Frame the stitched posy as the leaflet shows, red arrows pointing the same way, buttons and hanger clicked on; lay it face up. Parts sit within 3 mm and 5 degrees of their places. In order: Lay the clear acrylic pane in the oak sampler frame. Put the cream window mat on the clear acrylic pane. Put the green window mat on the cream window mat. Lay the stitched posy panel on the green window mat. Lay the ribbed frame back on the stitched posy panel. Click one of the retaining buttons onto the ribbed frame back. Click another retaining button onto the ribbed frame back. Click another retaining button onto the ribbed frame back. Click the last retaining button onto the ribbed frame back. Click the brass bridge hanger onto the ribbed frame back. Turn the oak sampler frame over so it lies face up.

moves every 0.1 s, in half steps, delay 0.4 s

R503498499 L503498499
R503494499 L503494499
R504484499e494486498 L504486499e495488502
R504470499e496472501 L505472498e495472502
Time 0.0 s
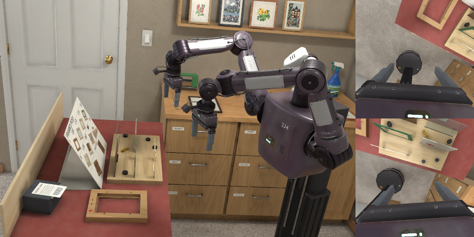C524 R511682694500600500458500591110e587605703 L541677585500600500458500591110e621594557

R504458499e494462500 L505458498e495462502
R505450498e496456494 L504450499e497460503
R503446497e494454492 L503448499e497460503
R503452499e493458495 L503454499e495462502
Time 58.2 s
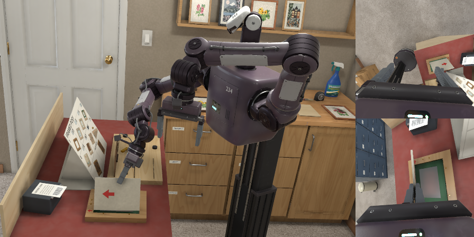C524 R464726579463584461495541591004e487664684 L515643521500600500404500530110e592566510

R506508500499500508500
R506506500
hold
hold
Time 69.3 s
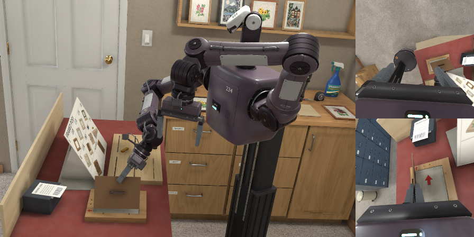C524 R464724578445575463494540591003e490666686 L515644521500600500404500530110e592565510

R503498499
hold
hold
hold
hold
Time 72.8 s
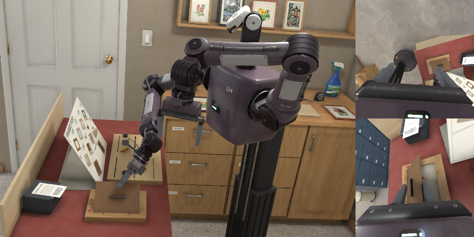C524 R463734586445575462493541591042e490662691 L515643521500600500404500530110e592566510

R503530510
R502524507
R503516510
R502508513
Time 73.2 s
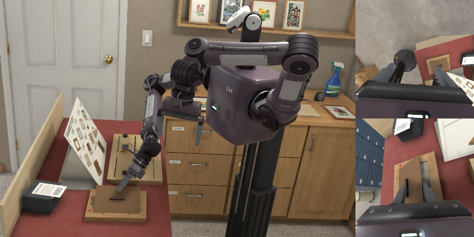C524 R463742590445575462493541591042e491661692 L515643521500600500404500530110e592566510

R502502518
R503498516
R503498510
hold
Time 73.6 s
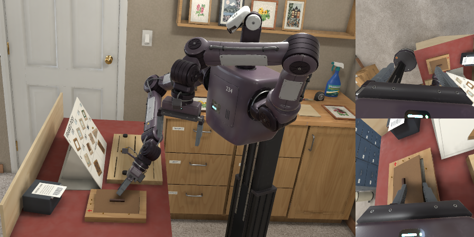C524 R463747592445575462493541591042e492663692 L515643521500600500404500530110e592566510

hold
hold
R501492503502496501500
R502486507506490500508
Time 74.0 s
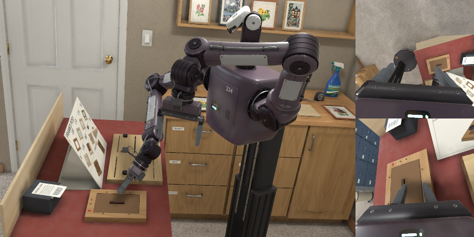C524 R463747595445575462493541591042e493661694 L515643521500600500404500530110e592566510

R505482517511478498500
R505480527516468497500e496456524
R504482537520460497500
R504488542522456497500
R506492544524454498500
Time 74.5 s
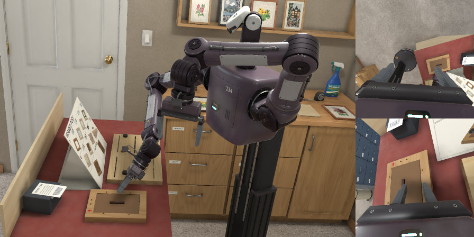C524 R463746595447576462490539592042e493660695 L515644521500600500404500530110e592566510

R506494544525454496500
R505494546523456495500
R504494548522456497500
R504496548522454497500
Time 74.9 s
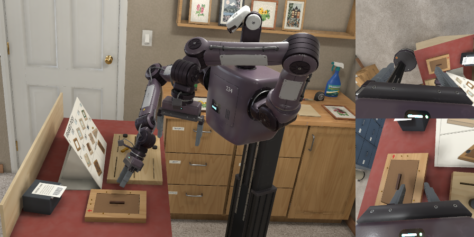C524 R463742603459582460464526590050e493650701 L515643521500600500404500530110e592566510

R504498548523456495500
R504498548525456496500
R504500548524456498500
R502500547522456497500
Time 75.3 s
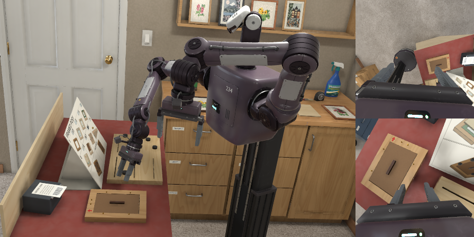C524 R464742612473589463439514578050e494644705 L515643521500600500404500530110e592566510

R504502548522456497500
R504504550524456498500
R504506548525454496500
R501508545523458495500
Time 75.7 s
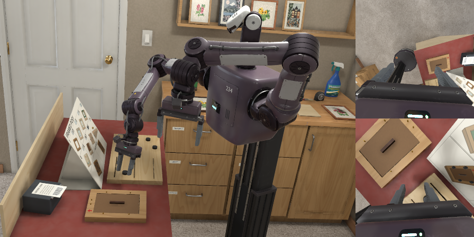C524 R464741624488596474414503551050e494641706 L515643521500600500404500530110e592566510

R501510539520462497500
R501510528515470499500e484500484
R502510518511482500500
R502504507504492499500
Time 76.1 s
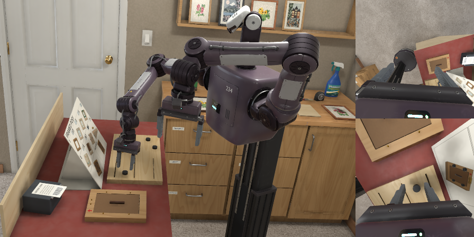C524 R464742635497599488402499518050e493640705 L515643521500600500404500530110e592566510

R504500501
hold
hold
R504506495
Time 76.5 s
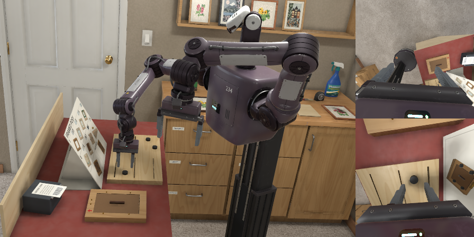C524 R464745642500600499400500496050e490641702 L515643521500600500404500530110e592566510

R503514491501500503500
R504522489
R505526487500500500460
R505522491500500500460
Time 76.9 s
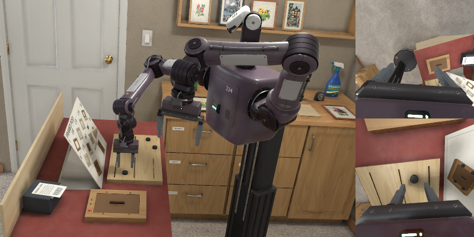C524 R464745642500600500400500495050e490641702 L515643521500600500404500530110e592566510

R503514499499500502460
R503506499
R503500499500500500500
R504498499500500500460
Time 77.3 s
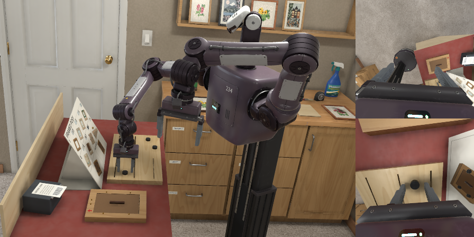C524 R464751639500600500400500495050e489643699 L515643521500600500404500530110e592566510

R502498501500500500473
R502498501
hold
hold
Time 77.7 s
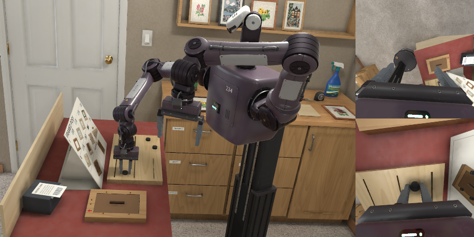C524 R465752639500600500400500495025e489644699 L515643521500600500404500530110e592566510

hold
R501490496
R500480487
R496472469
R493468447
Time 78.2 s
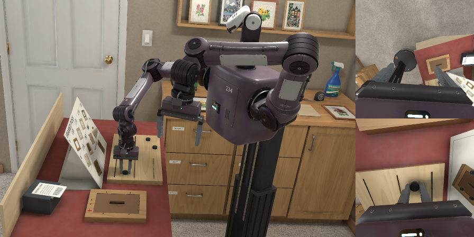C524 R464752639500600500400500495025e489644699 L515643521500600500404500530110e592566510

R491472425
R486480408
R485488399
R485492399
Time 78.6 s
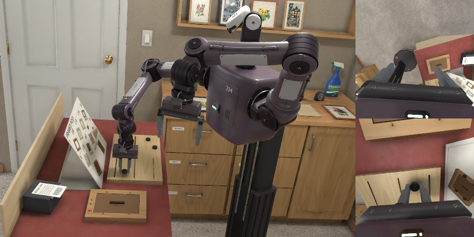C524 R463748635499600500400499495025e488644698 L515643521500600500404500530110e592566510

R487494400e468514404
R487496400e474510400
R485498399
R484500401
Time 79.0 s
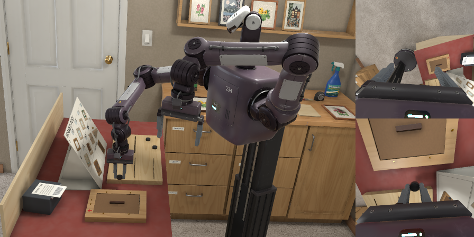C524 R460744614500600500400500495025e480648683 L515644521500600500404500530110e592566510

R486504402
R486506402
R486510408
R486514419
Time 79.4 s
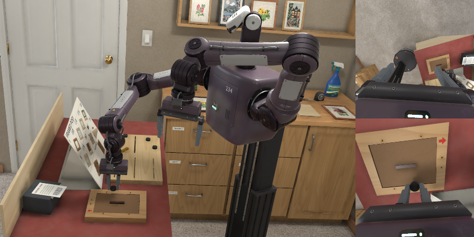C524 R456744592500600500400500495025e475651662 L515643521500600500404500530110e592565510

R493514442
R495508466
R498504487
hold
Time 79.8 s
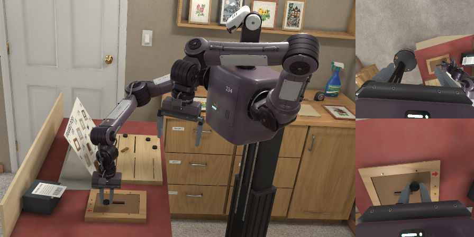C524 R453746571500600500400500495025e476653639 L515644521500600500404500530110e592565510

hold
hold
hold
R501498503
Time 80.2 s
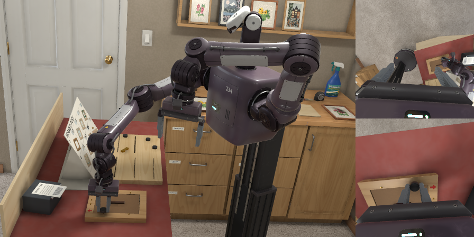C524 R452748564500600500400500495025e479653628 L515644521500600500404500530110e592565510

hold
hold
hold
hold
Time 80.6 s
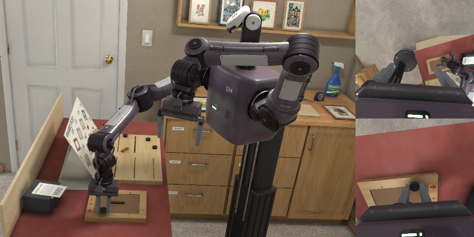C524 R452748564500600500400500495025e479653628 L515643521500600500404500530110e592565510

hold
R501502503
R501504503
R503508503
R503510503499500497500
R504508501
R502504501500500500500
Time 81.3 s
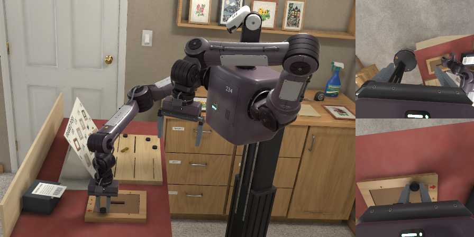C524 R452749564500600500400500495025e479653628 L515643521500600500404500530110e592565510

hold
hold
hold
hold
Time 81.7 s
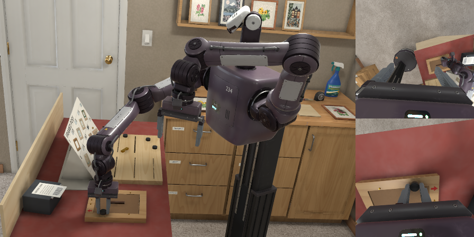C524 R452751564501600500400501495025e480654627 L515643521500600500404500530110e592565510

hold
R502498505
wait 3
R501504503
R501508503
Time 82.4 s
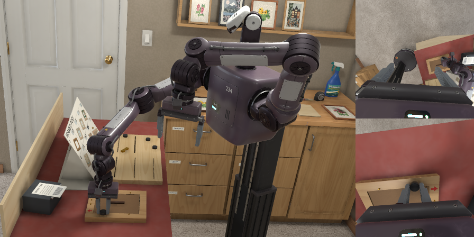C524 R452751564500600500400500494025e480654627 L515643521500600500404500530110e592565510

R502510505
R502512505
R502512505
R501510504500500500517
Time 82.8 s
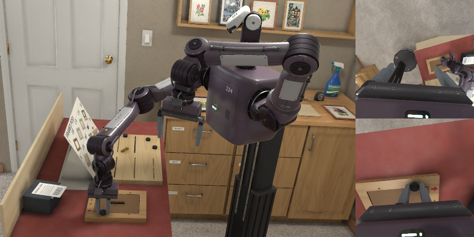C524 R452751564501600500400501494025e480655627 L515643521500600500404500530110e592565510

R501504504
R501500504
R501498504
hold
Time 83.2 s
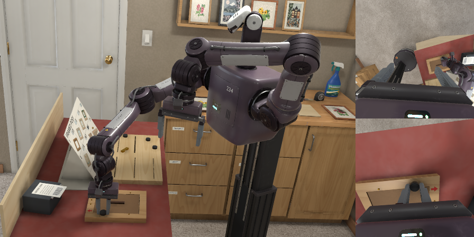C524 R452752564500600500400500494025e480655627 L516643521500600500404500530110e592565510

R505496504
hold
hold
hold
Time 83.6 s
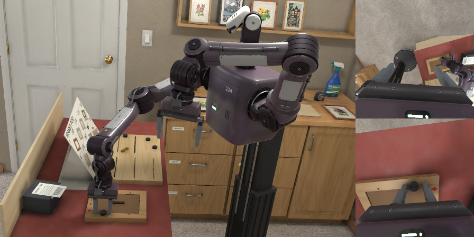C524 R451752564500600500400500494042e480655627 L515644521500600500404500530110e592566510

hold
R502490505
R505480515500498500508
R513472536500496500500
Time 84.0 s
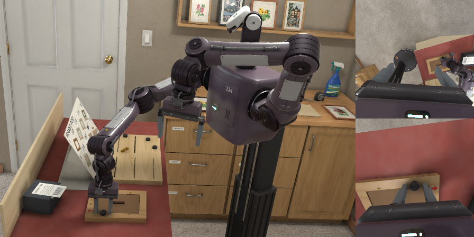C524 R452752565500600500400500495042e480655628 L515643521500600500404500530110e592565510

R520470558500494500500
R525476579500492500500e478488586
R530484595501490498500e483486596
R532488602501490498500e489476598
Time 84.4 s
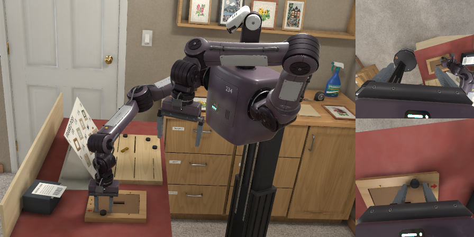C524 R452749566500600500400500493042e479654630 L515644521500600500404500530110e592565510

R532490601500490500500e496476594
R533492599500490500500e507482596
R532494601501490498500e514486592
R532494601501490498500
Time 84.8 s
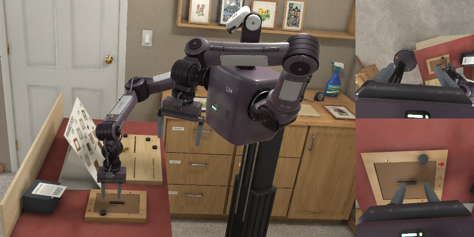C524 R458744584500600500401500487050e474652649 L515643521500600500404500530110e592566510

R532494601500488500500
R532496601500488500500
R533496599500490500500
R533496599500490500500
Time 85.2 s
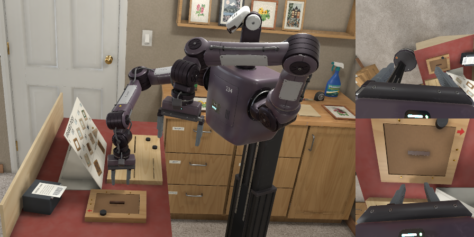C524 R464743606500600500402500479050e475647672 L515643521500600500404500530110e592566510

R533496599501490498500
R533498599501490498500
R533498599500490500500
R533498599500490500500
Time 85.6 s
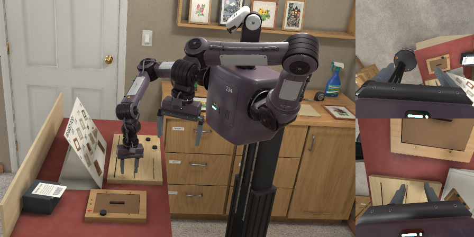C524 R471742628500600500404499471050e483643692 L515643521500600500404500530110e592566510

R533498599500490500500
R533498599500490500500
R533500599502488501500
R531500598502488501500
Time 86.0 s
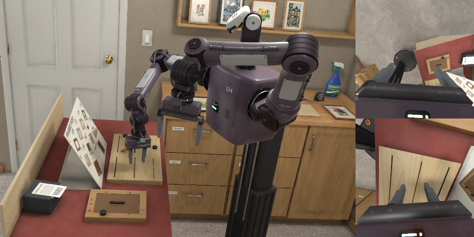C524 R477742650500600500407500464050e497635709 L515643521500600500404500530110e592566510

R533500599500490500500
R533502599499490502500
R534504597499490502500e557464512
R531506592500490500500
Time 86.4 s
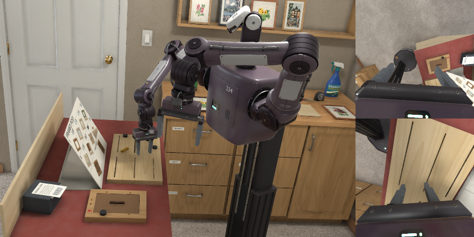C524 R484742672500600500410500456050e513626720 L515643521500600500404500530110e592566510

R528510584500492500500
R521510560500494500500
R515508537500496500500
R507504517
